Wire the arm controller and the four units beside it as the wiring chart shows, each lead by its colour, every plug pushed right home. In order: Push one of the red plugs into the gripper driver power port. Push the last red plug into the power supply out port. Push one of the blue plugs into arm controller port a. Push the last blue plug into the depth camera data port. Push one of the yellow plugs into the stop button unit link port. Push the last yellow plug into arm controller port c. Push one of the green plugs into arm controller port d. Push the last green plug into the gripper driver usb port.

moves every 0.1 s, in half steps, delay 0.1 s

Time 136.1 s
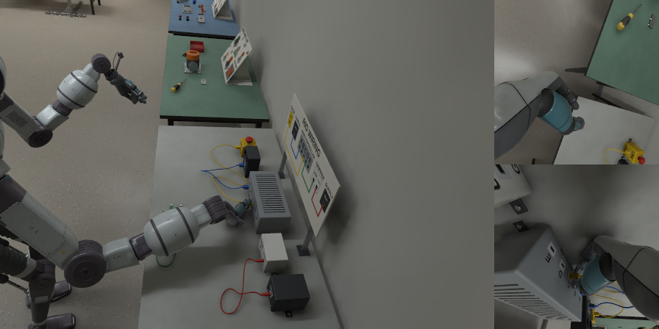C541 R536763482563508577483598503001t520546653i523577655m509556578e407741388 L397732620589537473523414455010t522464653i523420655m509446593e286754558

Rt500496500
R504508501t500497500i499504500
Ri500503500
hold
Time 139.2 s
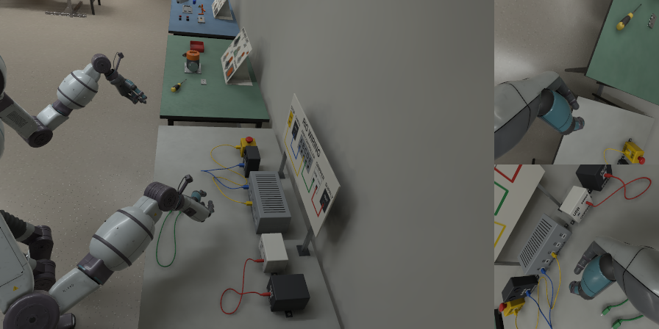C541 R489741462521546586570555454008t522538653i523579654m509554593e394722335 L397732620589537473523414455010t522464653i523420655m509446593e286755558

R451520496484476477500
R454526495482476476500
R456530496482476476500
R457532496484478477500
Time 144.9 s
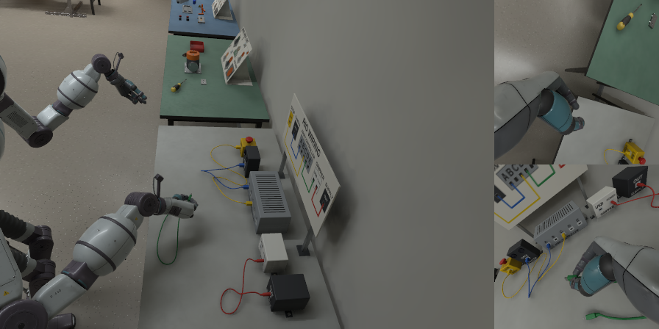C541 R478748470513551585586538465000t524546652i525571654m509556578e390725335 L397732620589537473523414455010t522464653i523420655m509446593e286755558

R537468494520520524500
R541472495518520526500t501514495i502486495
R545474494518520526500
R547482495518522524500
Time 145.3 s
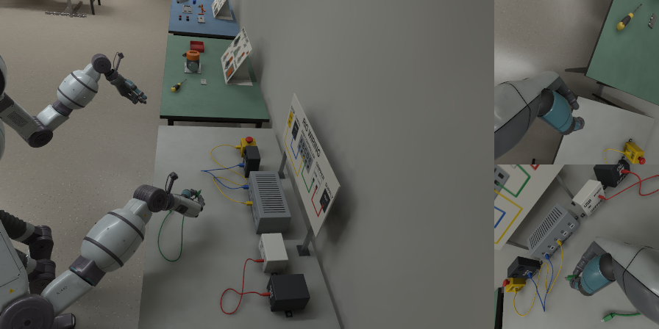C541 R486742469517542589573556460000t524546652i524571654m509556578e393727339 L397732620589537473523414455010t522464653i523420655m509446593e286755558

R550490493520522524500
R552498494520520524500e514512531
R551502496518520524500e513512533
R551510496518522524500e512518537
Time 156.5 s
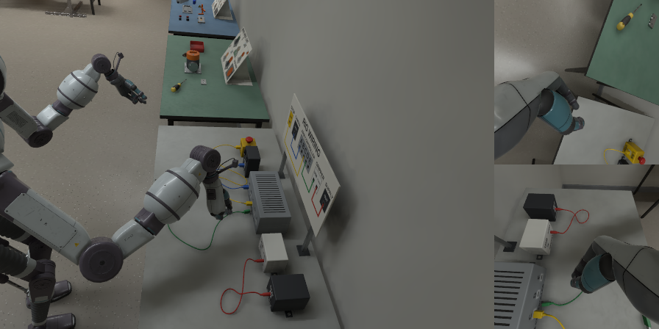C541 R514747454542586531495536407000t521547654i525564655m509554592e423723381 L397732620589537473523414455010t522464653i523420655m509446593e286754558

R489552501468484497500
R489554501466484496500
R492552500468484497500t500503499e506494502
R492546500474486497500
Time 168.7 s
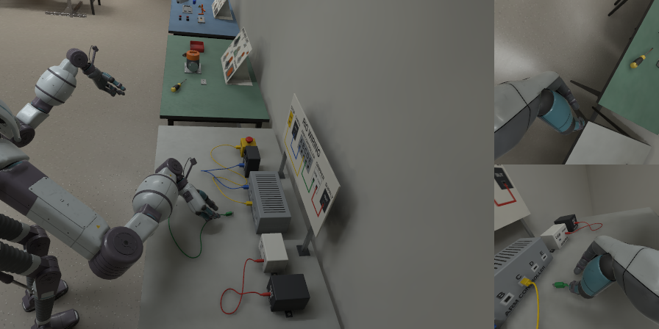C541 R504762468571568517524500403008t522538654i524579655m509554593e436709378 L366732635592537489530414460010t522464653i523420655m509446593e267754555

hold
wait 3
R499500502
hold
hold
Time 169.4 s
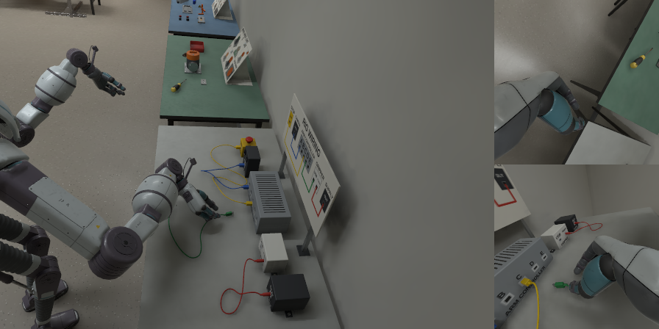C541 R503763468571568517524500403008t522538654i524579655m509554593e436710379 L366732635592537489530414460010t522464653i523420655m509446593e267754554

hold
R524504511502502501500e492522514
R546510522e485542531
R550520523e482546534
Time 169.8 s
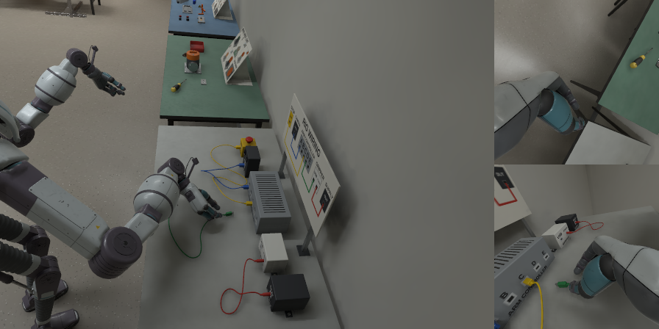C541 R509764471571569517523500403008t522538654i524579655m509554593e435714382 L365732635592537489530414460010t522464653i523420655m509446593e267754555

R541524518e481540530
R526524510e481532522
R513522504e483526514
R504516501e485520508
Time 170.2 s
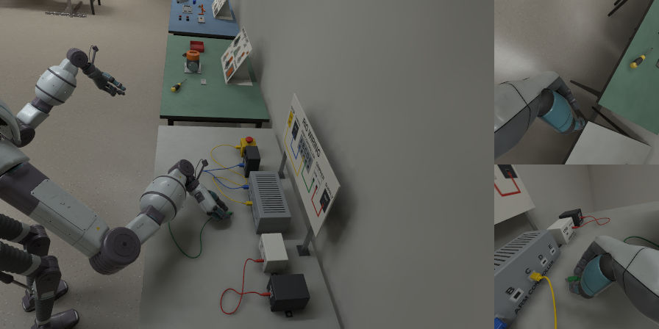C541 R515769473571569517523500403008t522538654i524579655m509554593e431721387 L366732635592537489530414460010t522464653i523420655m509446593e267754555

R499512502e486518504
Rt499500500
Rt498499500
Rt497498500
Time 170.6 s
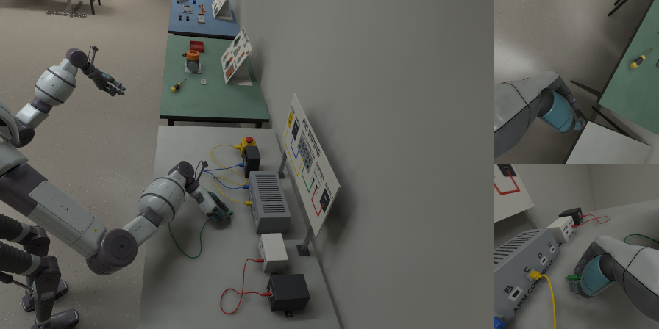C541 R514770473571568517523501403007t523539653i524579655m509554593e429723387 L365732635592537489530414460010t522464653i523420655m509446593e267754555

Rt496498500i499500500
Rt497501500i500498500
R502504499t498504500i500495500e496508501
R503502497i500494500e491512502
Rt498505500i500494500
Rt498505500i501494500
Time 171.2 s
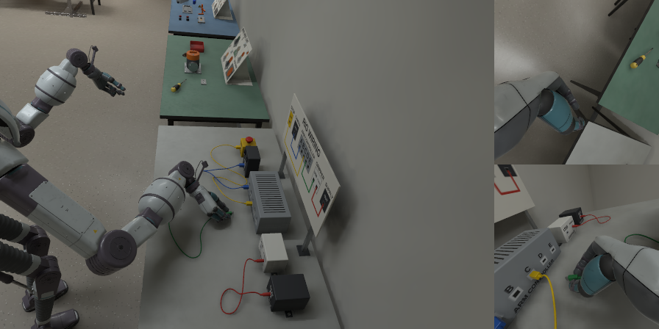C541 R515769473571568517523501403001t523542654i524573655m509554593e428725387 L365732635592537489530414460010t522464653i523420655m509446593e267754555

Rt498505500i501494500
Rt499504498i501495498
Rt499512495i502488495m500500497
Rt500520492i503482492m500499496
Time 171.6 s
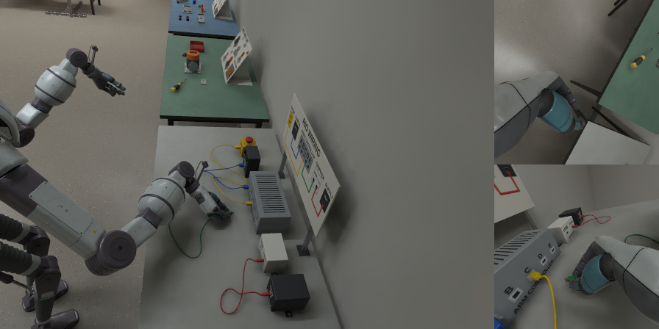C541 R515769473571568517523501403000t523543654i525570655m509554593e428725387 L365732635592537489530414460010t522464653i523420655m509446593e267754555

R501500498t500522492i503481492m500499496
R501494498t500520493i503482493m500500496e496504501
R501484498502500501500t500516495i503485495m500500496e491510502
R502474499510502503500t500510497i501491497m500500496e485516496
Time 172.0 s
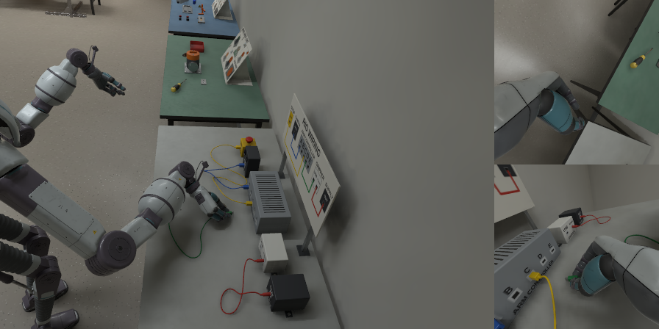C541 R515769473571568517523501403000t523544653i525569655m509554587e427726387 L366732635592537489530414460010t522464653i523420655m509446593e267754555

R501468496519504506500t500508498i501493498m500500496e477524491
R502464494529506508500i501492497m500500496e467534493
R502462494535506510500t501511497i502490497m500500496e456542496
R502464492535504510500t501513496i502488496m500501497e449548504
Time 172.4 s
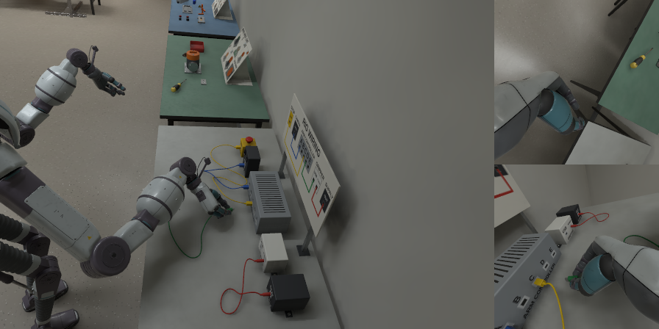C541 R515762472568568526519518404000t523544653i524570655m509554582e420733386 L366732635592537489530414460010t522464653i523420655m509446593e267754555

R500466492535506510500t501514495i502487495m500501498e446552514
R496468491535506510500t501515495i502485494m500502498e451548517
R496466491535506508500t501517494i503483493
R497468489535506508500i503484494
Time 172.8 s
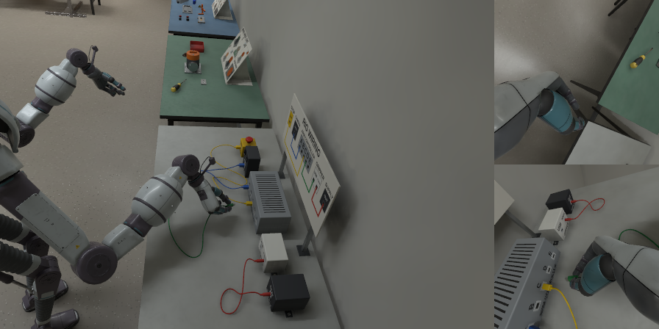C541 R514753471563564544512548413000t523545653i524569655m509556579e410742388 L365732635592537489530414460010t522464653i523420655m509446593e267754555

R498466487535506510500t501514495i502486495
R496474484535506510500t501512496i502488496
R501484482535506510500t501511497i502490497
R511504484535506510500t501512496i502488496
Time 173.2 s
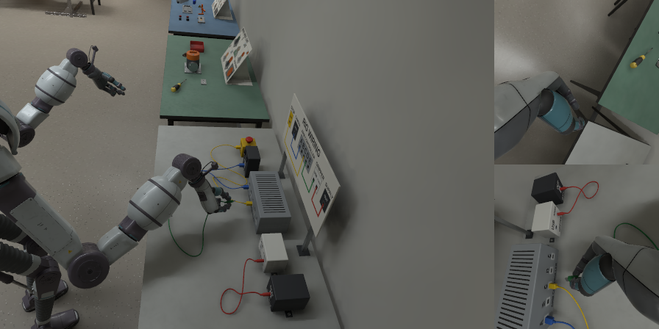C541 R514747469561555557504569428000t523545653i525570655m509556578e405745388 L366732635592537489530414460010t522464653i523420655m509446593e267754555

R521520492537506510500t501514496i502486495e462532537
R526530495536504512500t502516495i503484494e461534547
R526530497535504510500t502517495i503483494
R526528497535506510500
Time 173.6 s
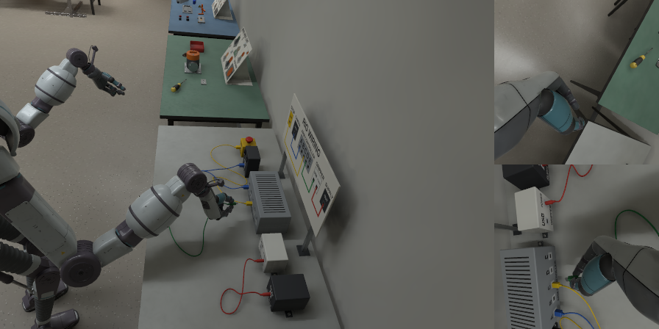C541 R518751468559545567496585447000t523545653i525570655m509556578e398751395 L366732635592537489530414460010t522464653i523420655m509446593e267754555

R525528499535506510500
R527526499535506510500
R527528501535506510500
R528526504535506510500
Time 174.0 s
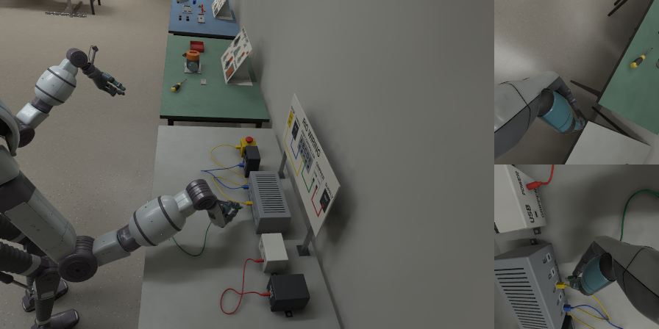C541 R524756468560531574487595471000t523545653i525570655m509556578e395754401 L366732635592537489530414460010t522464653i523420655m509446593e267754555

R527526501535506510500
R523522500529506508500
R516518501523504507500e501500513
R510510501513502504500
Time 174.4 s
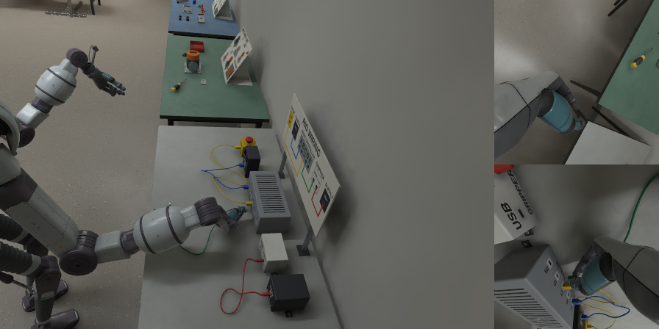C541 R530761469561517577480598495000t523545653i525570655m509556578e395755406 L366732635592537489530414460010t522464653i523420655m509446593e267754555

R504504499506502502500
R502502501t502511496i502488496
Rt502506498i501493498
hold
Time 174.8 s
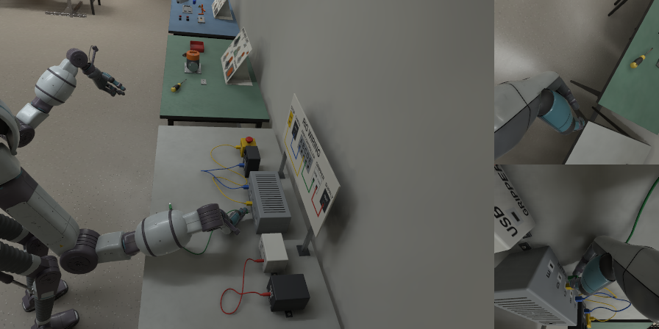C541 R531762469561514578478598500000t523545653i525570655m509556578e395754406 L366732635592537489530414460010t522464653i523420655m509446593e267754555

Rt501507498
hold
hold
R510508501499498502500
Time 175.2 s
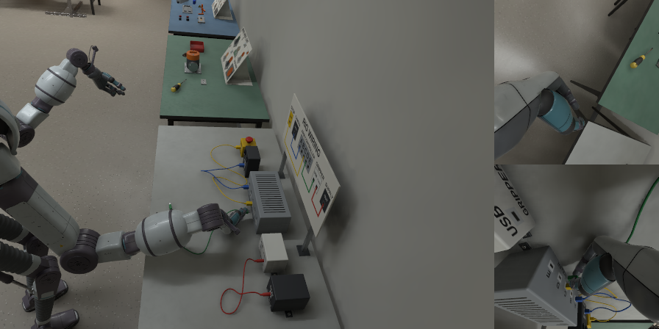C541 R531762469561514578478598499000t523544653i524570655m509556578e395754406 L366732635592537489530414460010t522464653i523420655m509446593e267754555

R520514502
R518510501
R508504500
hold
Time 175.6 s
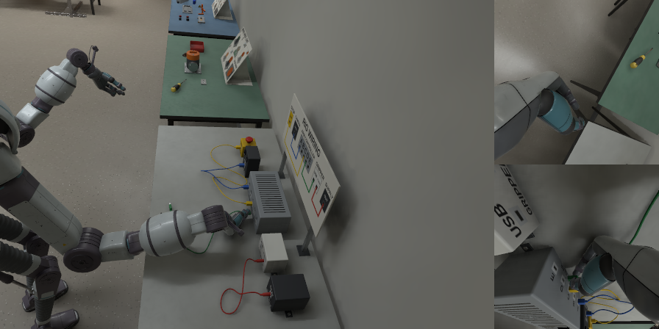C541 R534764469561515578477597499000t523544653i524570655m509556578e398753407 L366732635592537489530414460010t522464653i523420655m509446593e267754555

hold
hold
hold
R502500501499498498500
R504498501497498495500
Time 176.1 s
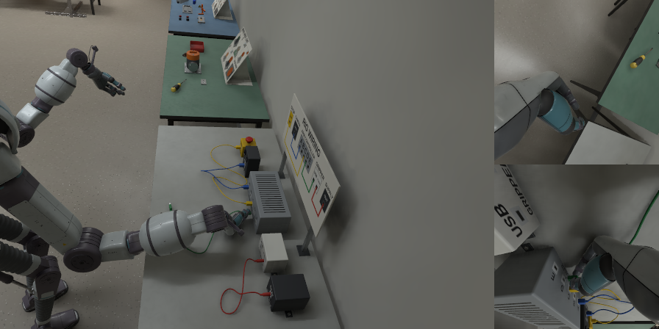C541 R534764469561515578478597499000t523544653i524570655m509556578e398753407 L366732635592537489530414460010t522464653i523420655m509446593e267754555

R506498500497500497500
R508498500
R508500500
R506500502
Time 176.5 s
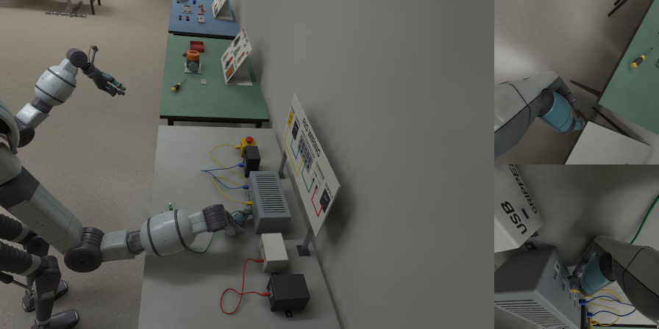C541 R535763469560515578479598497000t523544653i524570655m509556578e399752407 L365732635592537489530414460010t522464653i523420655m509446593e267754555

R504500501
R504500501t501509498i501490497
Rt502511497i502489496
Rt502512496i502487495
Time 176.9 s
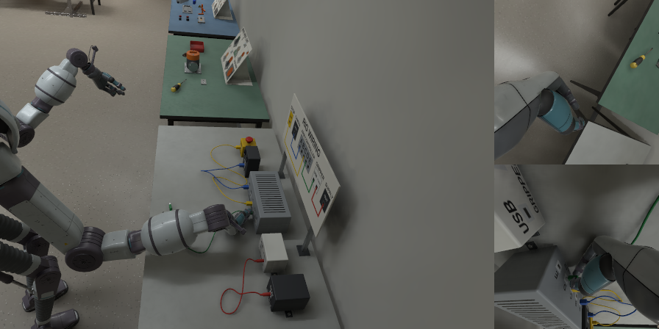C541 R536763469560515578479598497000t523545653i524570655m509556578e399752407 L365732635592537489530414460010t522464653i523420655m509446593e267754555

Rt502514495i502485494
Rt502515495i503484494
Rt503519493i504480492
R506502502t503524491i504476490
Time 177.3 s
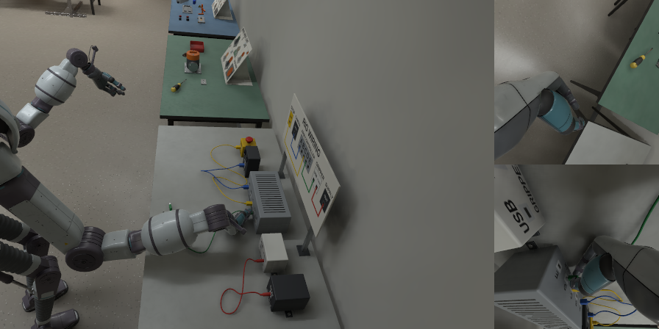C541 R536763470560515578479598497000t523545653i525570655m509556578e399752407 L365732635592537489530414460010t522464653i523420655m509446593e267754555

R508502502502500501500t503525490i504475489
R510502503i502474488
R512500503502500499500i502473488
R512500503502500499500
